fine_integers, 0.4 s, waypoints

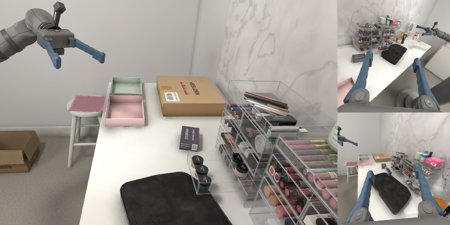R 475 -264 316, 66 74 -7, 73 -62 29, 124. L 454 356 292, 45 -87 -22, -88 -47 9, 124. Camera 434 -347 515, 35 80 -50, 93 -36 7
47517,-26404,31592,-17380,-11097,-18508,12400,45380,35605,29210,17724,-9746,13424,12400

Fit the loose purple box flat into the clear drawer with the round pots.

47514,-26412,31596,-17371,-11100,-18507,12400,60800,31786,23413,22139,-8727,12065,12400
